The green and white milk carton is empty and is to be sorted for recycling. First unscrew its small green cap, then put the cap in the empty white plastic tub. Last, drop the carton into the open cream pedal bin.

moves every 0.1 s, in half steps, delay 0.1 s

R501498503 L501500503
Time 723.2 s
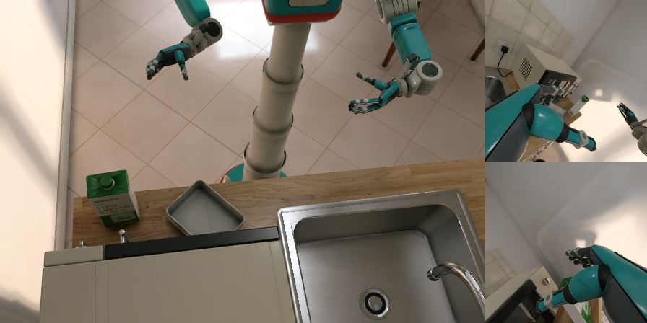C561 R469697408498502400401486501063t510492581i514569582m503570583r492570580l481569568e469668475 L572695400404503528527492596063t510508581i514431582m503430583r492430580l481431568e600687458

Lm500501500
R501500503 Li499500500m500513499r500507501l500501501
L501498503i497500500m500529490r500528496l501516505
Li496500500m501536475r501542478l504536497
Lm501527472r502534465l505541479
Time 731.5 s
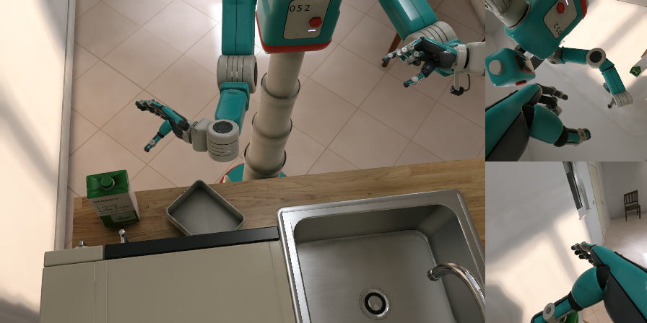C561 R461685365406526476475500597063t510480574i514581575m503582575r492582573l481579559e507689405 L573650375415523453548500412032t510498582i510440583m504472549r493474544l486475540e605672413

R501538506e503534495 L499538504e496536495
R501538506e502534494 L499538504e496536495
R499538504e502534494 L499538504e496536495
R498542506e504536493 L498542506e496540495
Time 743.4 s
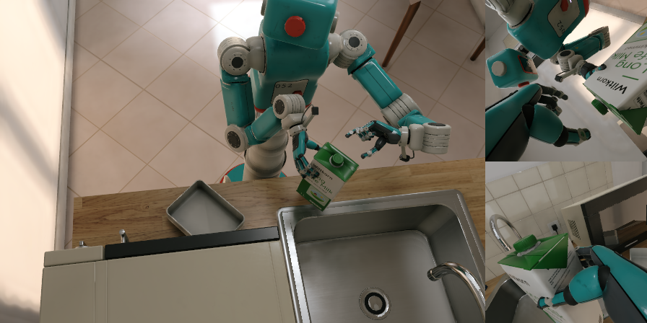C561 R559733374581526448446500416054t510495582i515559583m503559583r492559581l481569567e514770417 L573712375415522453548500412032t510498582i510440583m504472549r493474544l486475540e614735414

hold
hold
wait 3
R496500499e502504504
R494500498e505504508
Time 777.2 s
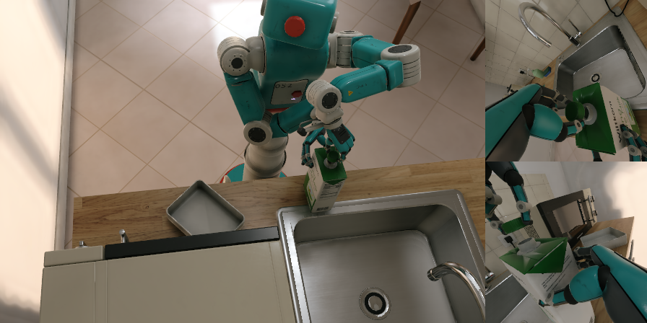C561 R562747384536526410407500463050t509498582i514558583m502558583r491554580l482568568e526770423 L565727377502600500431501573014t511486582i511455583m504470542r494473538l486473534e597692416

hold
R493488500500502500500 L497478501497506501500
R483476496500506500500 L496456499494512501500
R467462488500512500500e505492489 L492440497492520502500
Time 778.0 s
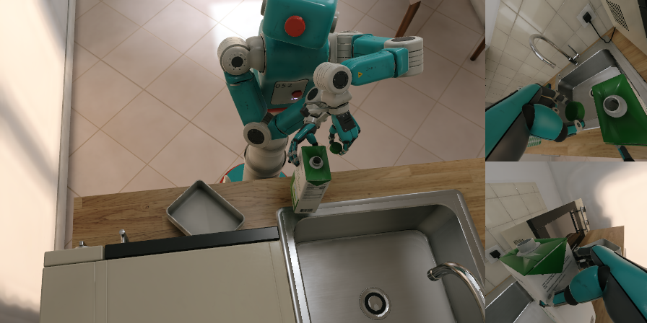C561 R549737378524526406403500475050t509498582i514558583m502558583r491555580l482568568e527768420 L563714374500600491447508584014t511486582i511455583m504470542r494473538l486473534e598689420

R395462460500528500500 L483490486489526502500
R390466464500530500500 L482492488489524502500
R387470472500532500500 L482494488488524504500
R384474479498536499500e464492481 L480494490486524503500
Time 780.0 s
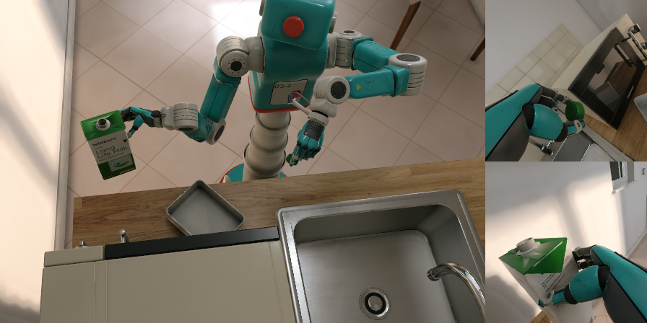C561 R437737398422526442440500580051t510497582i514558583m503557583r491554580l482566569e490772424 L537711365470588463529545584014t511486582i511455583m504470542r494473538l486473534e602697415

R471608560500480500500e502524664 L457506508489524502500t503485496r499499499l500499500
R482612557501474498500l500498501e500496675 L455506506489524502500
R492614552501468498500e503470667 L453506505489524502500
R509612544503464499500e507452643 L456506502487524501500
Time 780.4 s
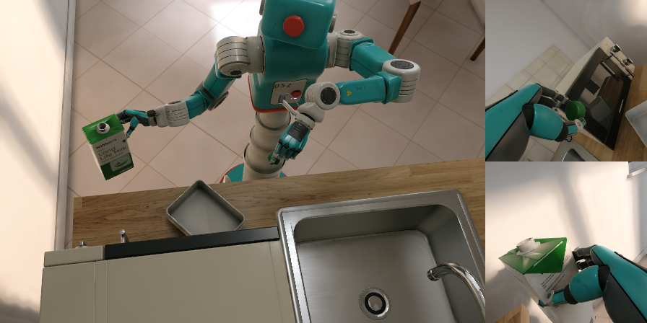C561 R431760409432525431428500570051t510497582i514558583m503557583r491554580l482563571e492777456 L527712366462584462542552574014t512486582i511455583m504470542r493472537l486472534e599700412

R525608538503460499500e510446612 L455508499486526503500
R537602534503456499500e515448584 L456508495488526504500t499485496r500499500
R545598530503454499500e516460556 L455508492489524502500
R548592525504454498500e517476533 L456508490489522502500
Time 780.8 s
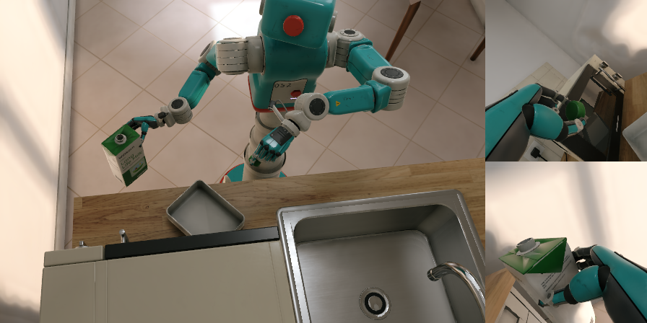C561 R437782416455527415411498546051t510497582i514558583m503557583r491554580l482562571e494767481 L517714365454580463554559561014t512486582i511455583m504470542r493472537l486472534e593703408

R548588522502456497500e511486517 L458510491489522502500
R548588522502458497500e479484510 L459510490490522501500
R549588520504456498500e444480502 L459510490490522501500
R541570517503462499500e443484492 L467506493492518502500
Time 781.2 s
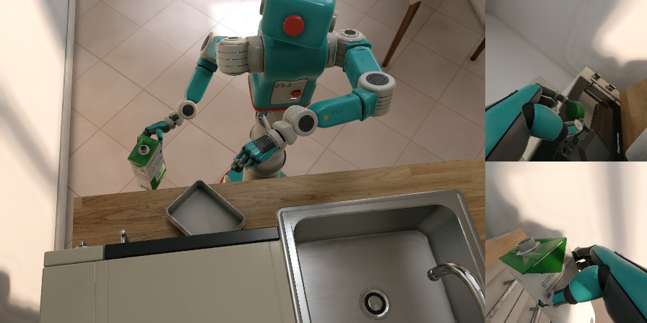C561 R447802421484530406401499517051t510497582i514558583m503557583r491554580l482562571e495762486 L507716362447578465562563547014t511486582i511455583m504470542r493471537l486472534e586705406

R529546514501472498500t500520501l500499500e465496487 L477504495493512503500
R516522508500484500500 L492502497496508502500
R508506503500494500500 L501500503
Rt500520501l500496501
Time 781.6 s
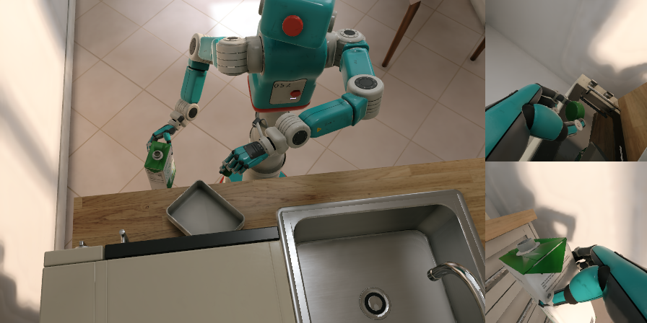C561 R453810423501531405400499499050t509497582i514558583m503557583r491554580l482561571e487761485 L503717360444576467565565539014t511486582i511455583m504470542r493471537l486472534e581708405

hold
hold
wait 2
R503500502 L505498503
R504500501 L507498504
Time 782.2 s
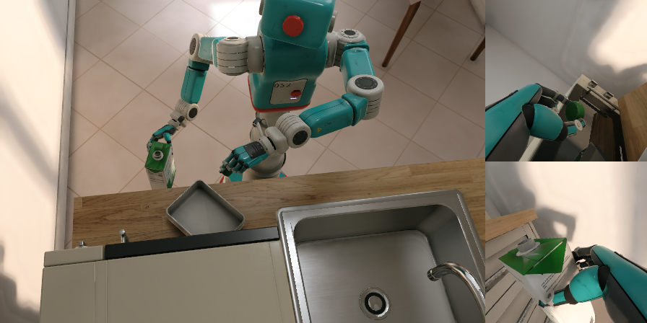C561 R453810423501531405400500499050t509497582i514558583m503557583r491554580l482557572e487761484 L503717361444576467565565539014t511486582i511455583m504470542r493471537l486472534e580708405

hold
hold
L502500504
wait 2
R502504504 L502506504e499514497
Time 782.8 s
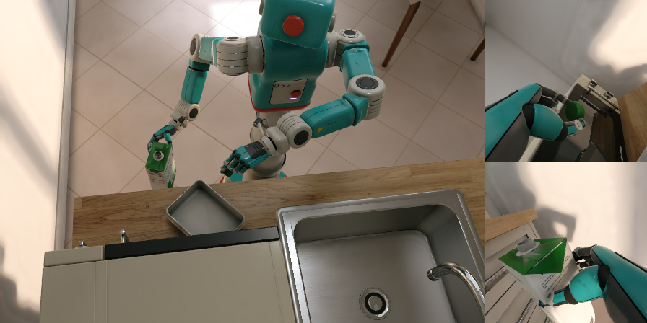C561 R453811422501531405400500499050t509497582i514558583m503557583r491554580l482557572e487761484 L503717361444576467565566539014t511486582i511455583m504470542r493471537l486472534e581708405

R502516504e507520500 L502516504e500536493
R501528503e510534499 L502530504e500556488
R502538501e507542497 L503540502e500568488
R502548501e503548492 L502550504e500576488
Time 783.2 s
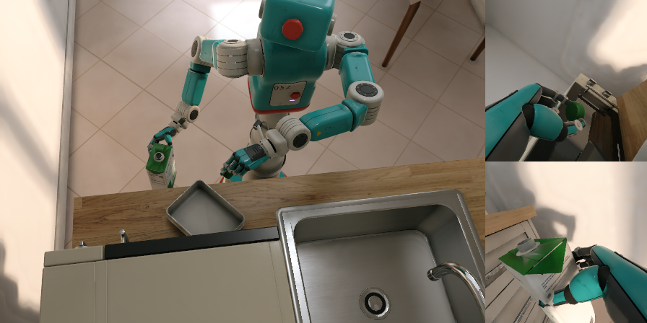C561 R453814423501531405400499499050t509497582i514558583m503557583r491554580l482557572e488764484 L503721361444576467565565539014t511486582i511455583m504470542r493471537l486472534e581714404

R501552503e502550489 L502552504e499574490
R501546503e503546492 L502546504e498566492
R501542503e502542497 L502542504e497558493
R502542501e502544497 L502542504e497558493
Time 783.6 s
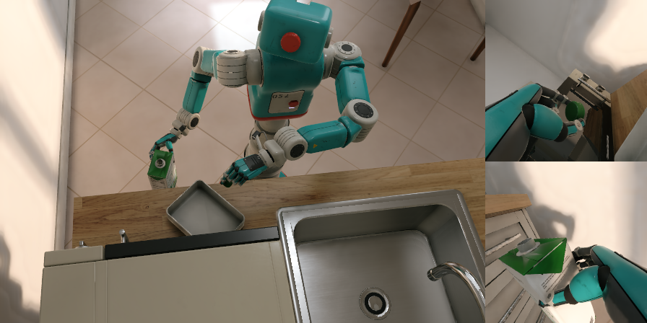C561 R453824423501531405400499499050t509497582i514558583m503557583r491554580l482557572e488774483 L503731360444576467565565539014t511486582i511455583m504470542r493471537l486472534e581729402

R502542501e502544497 L502542504e497558493
R502542501e502542497 L502542504e497558493
R501542503e502542497 L502542504e497558493
R501542503e502542497 L502542504e496558495
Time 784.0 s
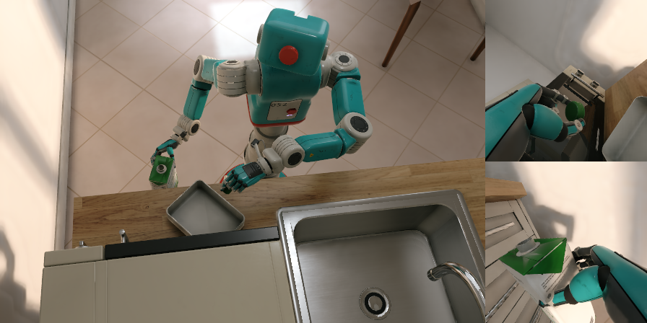C561 R453834423501531405400500499050t509497582i514558583m503557583r491554580l482557572e489783482 L503741360444576467565565539014t511486582i511455583m504470542r493471537l486472534e581741401

R501540503e502542497 L502542504e494556494
R502540501e502540497 L502538504e494554494
R502540501e502542497 L501540506e494554494
R502542501e502542497 L502542504e494556494
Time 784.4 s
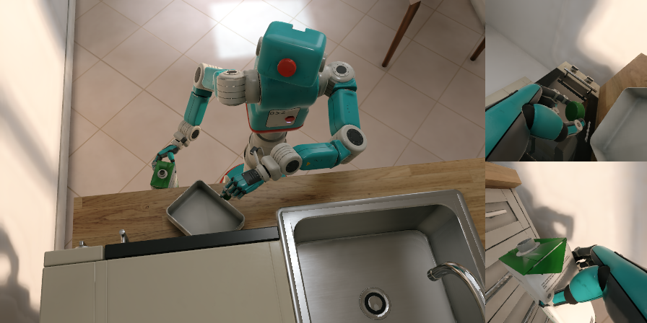C561 R453842423501531405400500499050t509497582i514558583m503557583r491554580l482557572e489792482 L504749360444576467565566539014t511486582i511455583m504470542r493471537l486472534e581753399

R501540503e502542497 L502540504e494556494
R501538503e502540497 L502538504e492556495
R502532501e504536501 L502530504e492552495
R502522501e505530503 L502520504e489542495
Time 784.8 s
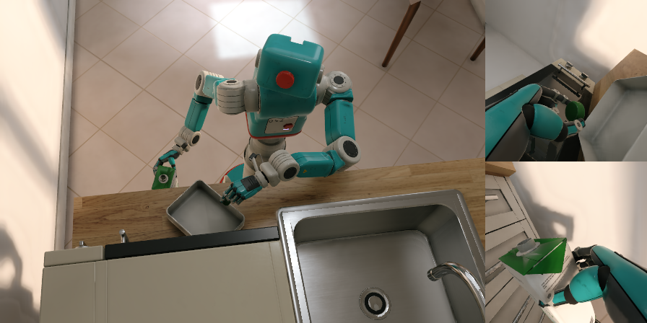C561 R453851423501531405400500499050t509497582i514558583m503557583r491554580l482557572e490800481 L504758361444576467565565539014t511486582i511455583m504470542r493471537l486472534e580765398

L501508506e488526497
hold
R502500501
hold
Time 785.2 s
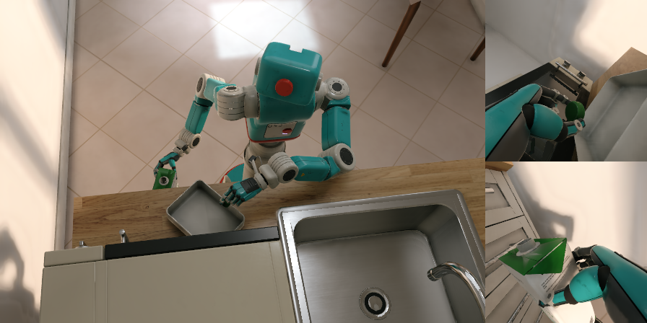C561 R453854423501531405400500499050t509497582i514558583m503557583r491554580l482557572e491804482 L503761361444576467565566539014t511486582i511455583m504470542r493471537l486472534e579771397

hold
L502500501
L497502498501498498500
L489504491504496493500e483478501
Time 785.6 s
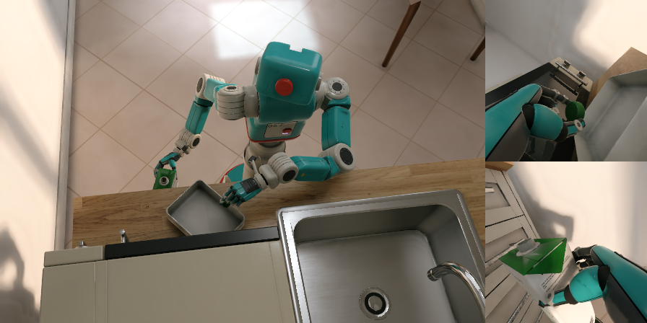C561 R453854423501531405400500499050t509497582i514558583m503557583r491554580l482557572e491804482 L503761361444576467565565539014t511486582i511455583m504470542r493471537l486472534e579771397

L482508481508492488500e472464503
L475510472508490484500e457454508
L474518471508490484500e447462511
Re498500499 L478528479509492487500e454478513
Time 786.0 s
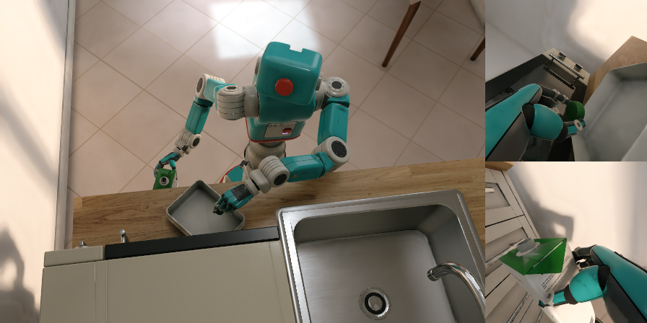C561 R453854423501531405400500499050t509497582i514558583m503557583r491554580l482557572e490804482 L499763356453582468568557546014t511486582i511455583m504470542r493471537l486472534e573764398

L485538486505496492500e468496508
L493542493e484504502
L497542498e498508499
L498544499500498500500e498512499
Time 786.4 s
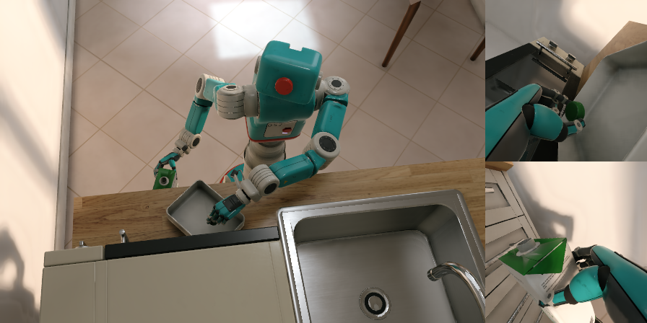C561 R453854422501531405400500499050t509497582i514558583m503557583r491554580l482557572e490804481 L496771352458586470570552550014t511486582i511455583m504470542r493471537l486472534e567762400

L499540502e497514498
L499530502e494512498
L501520503t500492499i500509498
Ri501488499m499494499r500499501l500499500 L502510504t500499500i500501500
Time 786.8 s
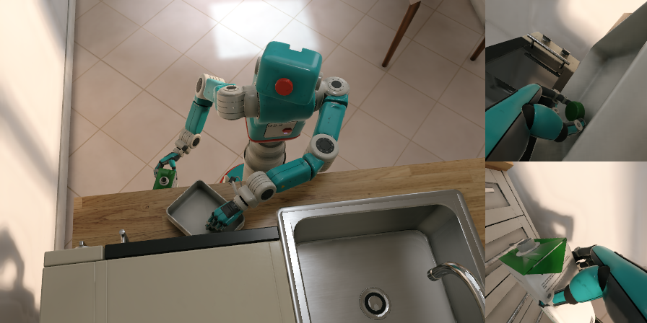C561 R453854423501531405400500499050t509497582i514558583m503557583r491554580l482557572e490804482 L495779352458586470569552550014t511486582i511455583m504470542r493471537l486472534e567764400

Lt500502500i500498500
Lt500504500i501496500
Lt500506500i501494500m500500501r500500501l500500501
Rt501520501i499489499r501498500l500499500 Lt499507500i500495499m500501504r500501502l500501502
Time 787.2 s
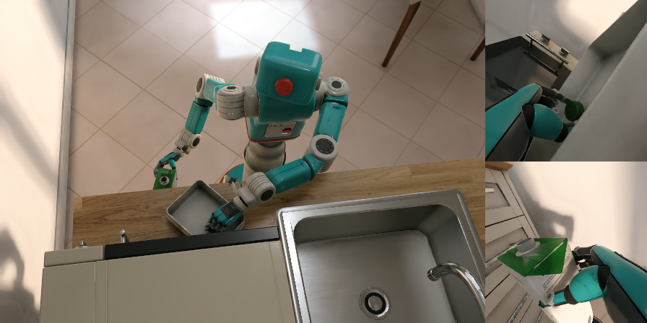C561 R453854423501531405400500499050t509497582i515557583m502557583r491554581l482556572e490804482 L495780352458586470569552550016t511487582i511451583m504470542r493471537l486472534e567765400

Lt499508500i499497499m500501505r500502504l500502504
Lt499508500m500501505r500501502l500501502
Lt499508500i499500500r500500501
Lt499508500m500500502r500500501l500500501
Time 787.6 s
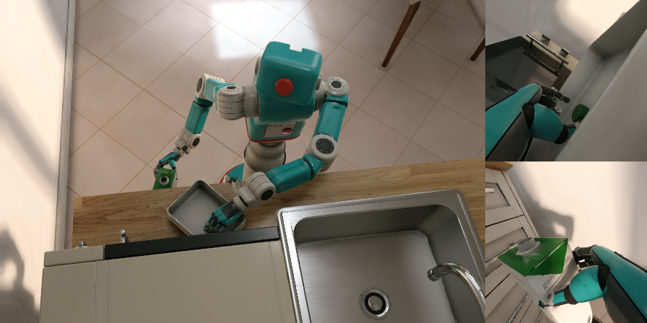C561 R453854423501531405400500499050t509497582i514558583m502557583r492554581l482555572e490804482 L495780352458586470569552550020t511489582i510447582m504471547r493473540l485474537e567765400

Lt499509500
hold
Lt498509500r500500501l500500501
L502500504t498510500r500500501
R507510500 L502488504r500500501
R514526500500496500500 L504472505r500500502l501500501e501478503
R523544498503492499500 L509450508499502502500t499504500e505464503
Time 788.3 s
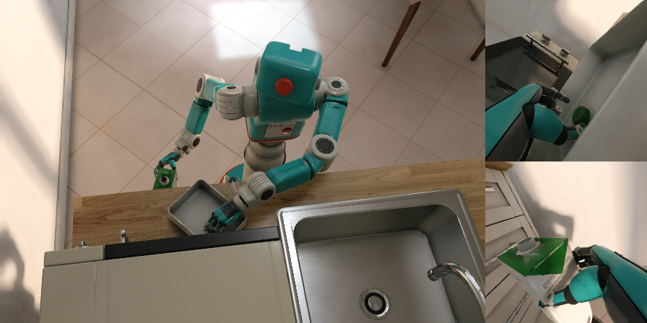C561 R454855422501531405400500499050t509497582i514558583m502557583r492554581l482555572e490805481 L495779352459586470569551550025t509494582i510447583m504471549r493473542l485474538e567764400

R528556497503492499500 L515432514498504503500t501494500e514456504
R533564498504490501500 L522424524496504507500t501492500e528454501
R533566498504490501500 L531424530493506510500e545462501
R533564498504490501500 L538428537491508513500e558466502
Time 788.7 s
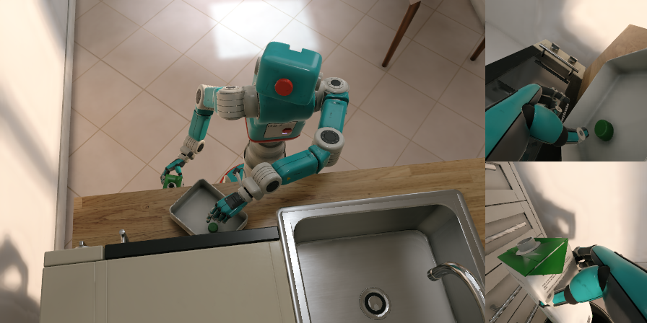C561 R459866422507533406400500493050t509497582i514558583m502557583r492554581l482555572e490811474 L497766354456584469569554548025t509494582i510447583m504471549r493473544l486474539e571755400

R531560496503492499500 L540434538489510517500e561466506
R524546496503494499500 L533450534491508513500e549478506
R516530498503494499500t502520501m501494499r499498500l500499500 L522468524495506508500
Re505514463 L512484515497502505500
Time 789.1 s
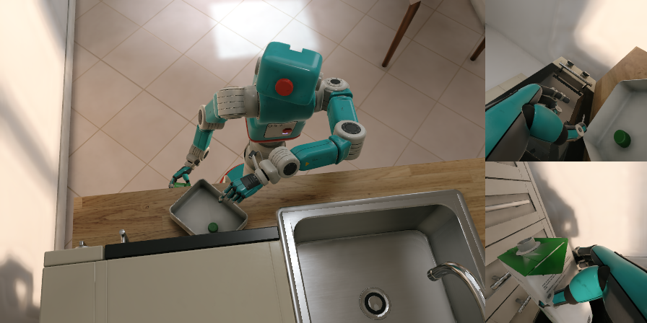C561 R466879421512535407401500487050t509497582i514558583m502557583r492554581l482555572e492819460 L504753360446577467566563540022t510491582i510447583m504471549r493473544l486474539e582748401

hold
hold
R501500503
hold
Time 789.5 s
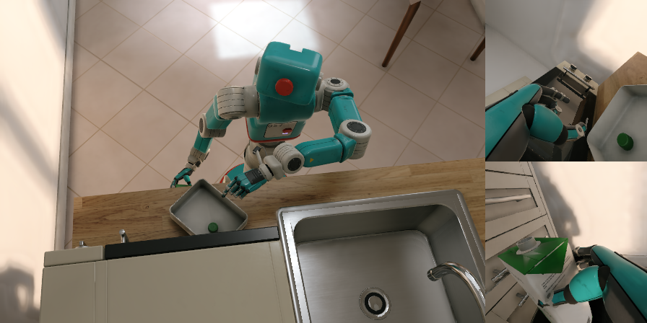C561 R466880420514535407401500485050t510497582i514557583m503557583r491554581l482554572e493821456 L506751362444576466565565539022t510491582i510447583m504471549r493473544l486474539e585748402

hold
Rt500511501i500493500m500497500l500499500
Rt500501500i500499500m500499500r500499500l500499500
Rt500498500i500502500m500502500r500502500l500502500
Rt500497499i500504500m500504500r500505500l500505500
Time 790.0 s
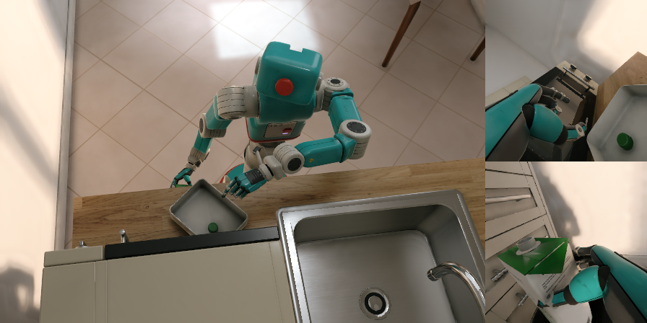C561 R466880421514536408401500485052t510496582i514558583m502557583r491553581l482553572e493821456 L506751362444576466565565539022t510491582i510447583m504471549r493473544l486474539e584748402

Rt500493497i500512499m500514499r500515499l500510498
Rt500487494i500519494m500520495r500522495l499519490
Rt500491495i500515494l500517490
Rr501511495
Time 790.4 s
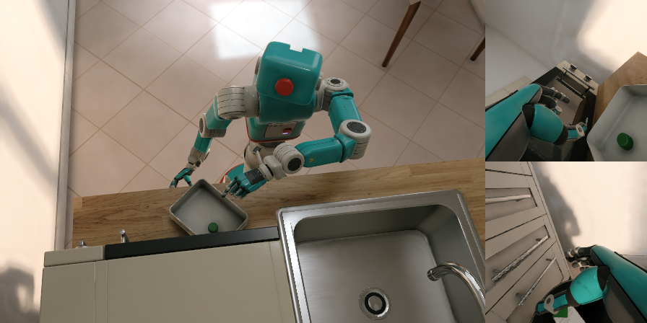C561 R466880421514535408401500485063t510488579i514570582m502570582r491567580l482565570e493821456 L506751362444576466565565539022t510491582i510447583m504471549r493473544l486474539e584748402

Rt500499499i500504497
Ri500504497
R499492504i500503497
R499474509
